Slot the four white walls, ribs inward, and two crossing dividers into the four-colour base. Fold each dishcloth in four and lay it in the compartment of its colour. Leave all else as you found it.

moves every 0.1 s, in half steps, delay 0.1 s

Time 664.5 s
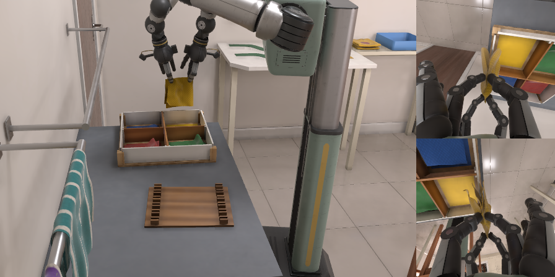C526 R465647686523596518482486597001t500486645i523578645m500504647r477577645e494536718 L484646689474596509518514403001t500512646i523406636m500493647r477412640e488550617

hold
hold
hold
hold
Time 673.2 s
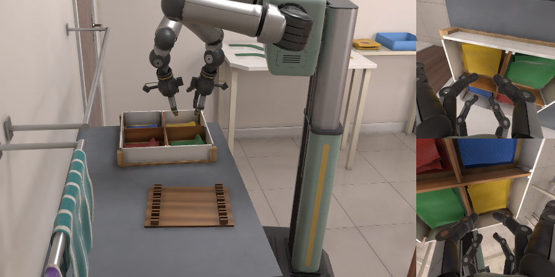C526 R472667654521594526483477596026t500477645i523603629m500521646r477602629e486555688 L491666657472594518517523404026t500523645i523398629m500479646r477397629e480557592

R502470501496500499500 L502470501494500499500
R502472500496500499500 L500472500496500499500
R502478500496500499500 L502478500496500499500
R502482500 L502482500
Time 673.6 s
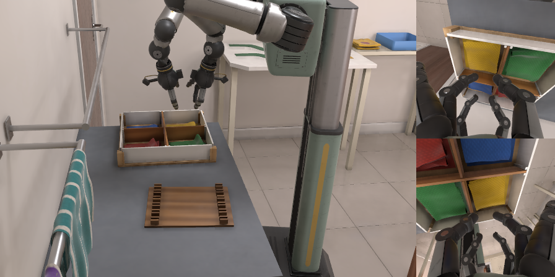C526 R472661654522595523483481597026t500477645i523603629m500521646r477602629e486551692 L491660657473595515517520403026t500523645i523398629m500479646r477397629e481551594

R502488500498500500500 L502488500
R502494500 L502494500498500500500
hold
L502498501
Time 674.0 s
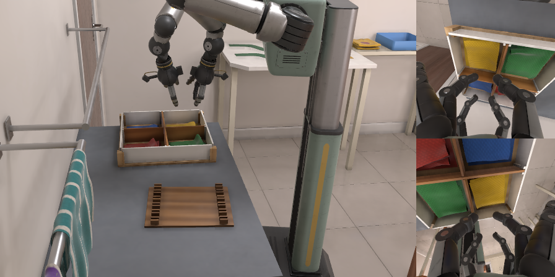C526 R472658653522595521483483597026t500477645i523603629m500521646r477602629e487549694 L491657657473596513517518403026t500523645i523398629m500479646r477397629e482549594

hold
R504496501t500498500m500502500 Lt500502500m500498500
R505492503t500494500m500505500 L506492499t500505500m500495500
R506486507498502500500t500491500m500509500 L509486496500502498500t500508500m500492500
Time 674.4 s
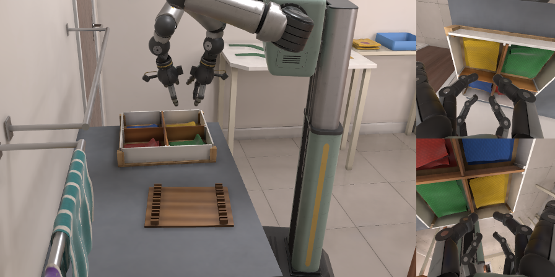C526 R472658654522595521483483597027t500477645i523603629m500521646r477602629e487549694 L491657657473596512517517403027t500523645i523398629m500479646r477397629e482549594

R509478512t500489500m500511500 L513480493498504499500t500511500m500490500
R510472516498504500500t500488500m500512500e506480523 L515474492498504500500t500512499m500488500
R514466517496504501500t500488500m500512500e509472531 L519466491498506499500t500512499m500488500
R515462521496506501500t500487500m500512500 L522460491496508499500t500512500m500488500
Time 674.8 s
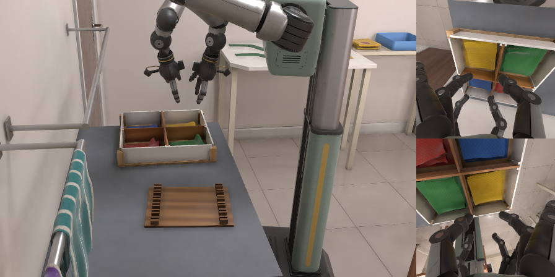C526 R474653656523596519485484598051t500465645i523603629m500534647r477602629e488546698 L494652655474596512514516402051t500535645i523398629m500466647r477397629e483546593

R516458523496506501500t500487500m500512500 L524458488496506499500t500513500m500488500
R516458523497506503500t500487500m500512500 L524458490496506499500t500513500m500488500
R516458523497506503500t500487500m500512500 L524460488496508499500t500513500m500488500
R516458523496506501500t500487500m500511500 L524458488495508497500t500513500m500488500
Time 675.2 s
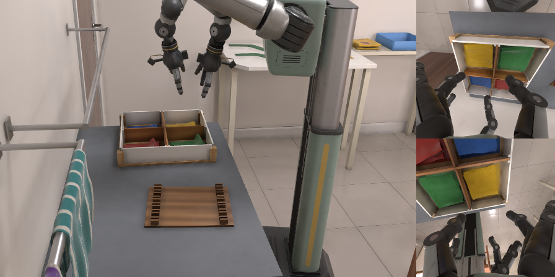C526 R476644661521597515490487599080t500451645i523603629m500549647r477602629e491539708 L499643653476596511509513401079t500549645i523398629m500452647r477397629e485539591

R516458523496506501500t500487500m500511500 L524458488495506497500t500513500m500488500e515466486
R515460521496504501500t500486500m500511500 L522460489496506499500t500513500m500489500
R515458521496504501500t500488500m500512500 L524460488496508499500t500512500m500489500
R515460521496506501500t500491500m500512499 L522460489496508499500t500513500m500489500
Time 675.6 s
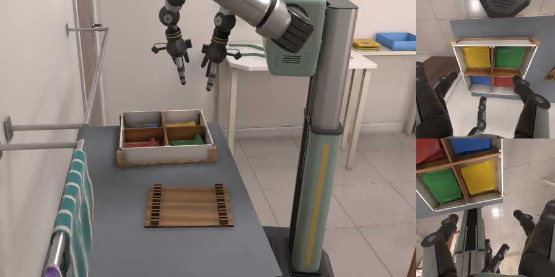C526 R479637666521597511493490599105t500438645i523603629m500561647r477602629e495534718 L503635651477597509504510401104t500561645i523398629m500439647r477397629e488532589

R513464520t500494501m500510500e524470525 L520464489498506499500t500509500m500490499
R512470516498504500500t500494500e526464512 L517470492498504499500t500506500m500494500
R508478508t500495499m500502500e519476510 L513478493498504499500t500504500
R508484506498502500500t500496499e510490508 L511486495
